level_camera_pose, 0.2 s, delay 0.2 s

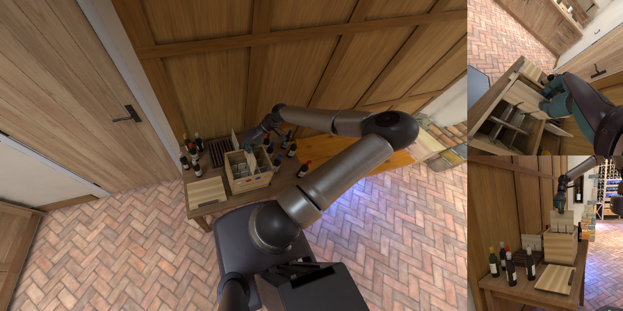R 85 661 468, -2 100 1, -96 -2 -28, 2, tips 15 38 124, 24 55 125, 6 55 125, -10 42 56, -22 42 51. Base. Camera 992, 0 84 55, 100 0 0
R521665367498600501404498472002t500500500i500500500m500500500r500500500l500500500 B500500500

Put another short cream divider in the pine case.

R521669367497600501404497472000t501512496i499495498m500494497l501500500
